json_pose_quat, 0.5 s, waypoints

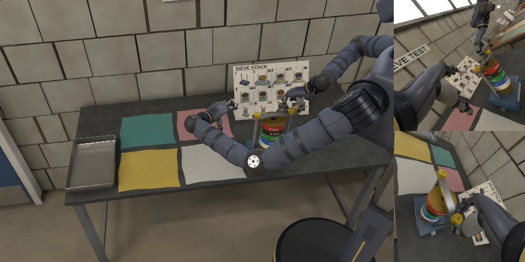R 404 -71 286, 0 0 -100, 99 10 0, 36, tips 14 18 125, 24 68 126, 6 71 125, -10 41 57, -22 41 52. L 552 206 328, 2 -58 -82, -3 82 -58, 96, tips 15 12 123, 21 -106 124, 4 -106 125, -13 -107 122, -28 -104 102. Base. Camera -143 1088 1324, 51 -51 -69, -73 -69 -3
{"right": {"position": [0.404, -0.071, 0.286], "rotation": [0.000, -0.669, -0.743, 0.001], "gripper": 0.036, "thumb": [0.014, 0.018, 0.125], "index": [0.024, 0.068, 0.126], "middle": [0.006, 0.071, 0.125], "ring": [-0.010, 0.041, 0.057], "little": [-0.022, 0.041, 0.052]}, "left": {"position": [0.552, 0.206, 0.328], "rotation": [0.005, -0.016, 0.953, -0.302], "gripper": 0.096, "thumb": [0.015, 0.012, 0.123], "index": [0.021, -0.106, 0.124], "middle": [0.004, -0.106, 0.125], "ring": [-0.013, -0.107, 0.122], "little": [-0.028, -0.104, 0.102]}, "base": [0.000, 0.000, 0.000]}

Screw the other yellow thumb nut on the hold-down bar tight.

{"right": {"position": [0.401, -0.071, 0.285], "gripper": 0.046, "thumb": [0.015, 0.016, 0.125], "index": [0.024, 0.077, 0.125], "middle": [0.006, 0.078, 0.125], "ring": [-0.010, 0.040, 0.063], "little": [-0.021, 0.039, 0.059]}, "left": {"position": [0.553, 0.206, 0.328], "rotation": [0.006, -0.019, 0.954, -0.300]}, "base": [0.000, 0.000, -0.001]}
